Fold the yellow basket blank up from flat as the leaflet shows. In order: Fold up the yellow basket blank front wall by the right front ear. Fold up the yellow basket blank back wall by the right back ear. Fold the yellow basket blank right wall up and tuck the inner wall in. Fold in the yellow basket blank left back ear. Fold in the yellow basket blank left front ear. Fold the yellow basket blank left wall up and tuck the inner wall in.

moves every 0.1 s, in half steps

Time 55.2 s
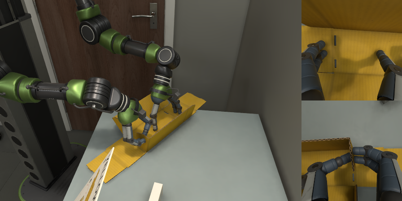C537 R491648393538588472434505425000t500495627i512509630m488509632e374595410 L513656430520597484429503430113t500566646i512435647m488436647e442591496

R482526519 Lm500504501
hold
Rt500515489m500480483
Lm500503501
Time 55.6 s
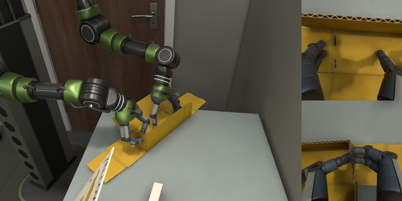C537 R489650395540587470434505425000t500495627i512509630m488509632e371595410 L513656430520597484429503429113t500566646i512435647m488436647e442591495

Lt500493502
Lt500495502i500498500m500501501
R498514501t500514490 L496530508506492498500t500505502i500490499m500491501
L498518508504486502500t500517496i500482494m500479495
L501500509503478508500t500530486i500476488m500468484
R498514501 L505476504502472511500t500539473i500473483m500466476
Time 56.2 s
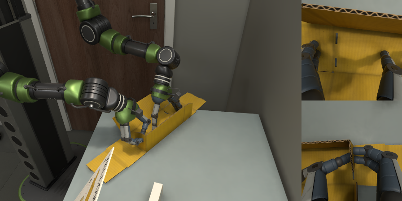C537 R489650395539587470434505425000t500495626i512509630m488509632e371595410 L513657431518597485433501425126t500581643i512418642m488417643e441591496

L509446503499466513500t500532474m500472478
Rt500516488i500484491m500483489 L509430506495464518500t500512489m500489491
L508432509493462519500t500499501m500499500
L506440513493460522500t500495504i500497498m500503502
